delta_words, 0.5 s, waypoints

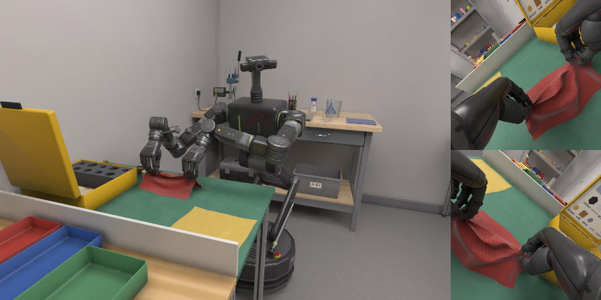R -303 457 1179, 6 100 -5, -23 -4 -97, 0, tips 17 37 123, 23 52 126, 3 52 125, -13 47 122, -27 49 109. L -148 457 1129, -8 100 0, 51 4 86, 0, tips 15 -40 123, 21 -54 126, 4 -52 124, -12 -47 122, -28 -49 109. Base. Camera 1307, 1 29 96, 100 -2 0

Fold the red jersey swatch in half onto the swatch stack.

R left 5 up 35 near 4 close 1t500517494i498488495m501494497r500500500l500500500 L left 5 up 35 near 7t502483493i499513495m500503499r500500500l500500500 B500500500
